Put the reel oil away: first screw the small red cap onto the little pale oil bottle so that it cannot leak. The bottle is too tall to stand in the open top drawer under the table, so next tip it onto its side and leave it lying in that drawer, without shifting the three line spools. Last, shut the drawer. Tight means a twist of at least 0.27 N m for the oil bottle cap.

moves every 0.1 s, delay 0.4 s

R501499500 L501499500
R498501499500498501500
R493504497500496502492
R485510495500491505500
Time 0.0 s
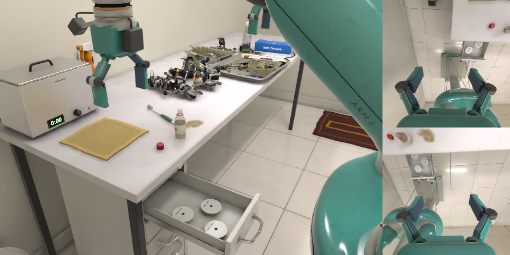C528 R550543477500600500552500585096e608488435 L469555380500600500552500585096e522499331

R476517493500485508489 L500498499
R468523491500480511500
R462527489500476513489
R460529488500474513500
R459530487499474514489
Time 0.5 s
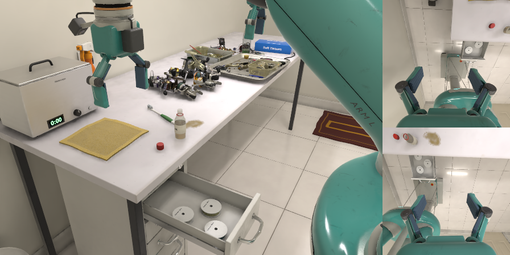C528 R543548475493600499539503592083e607489436 L469555380500600500552500585096e522499331

R459529487499474514500
R460529488500475514489
R459529488500475514500
R459529488500474514492
R464526489500477513500
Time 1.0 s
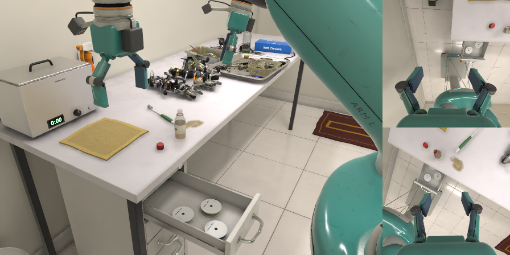C528 R524563469474596490496509600064e601493438 L469555380500600500552500585096e522499331

R471521491499481511500
R480514493500486508500
R487508496500492506500
R493503498500496503500
hold
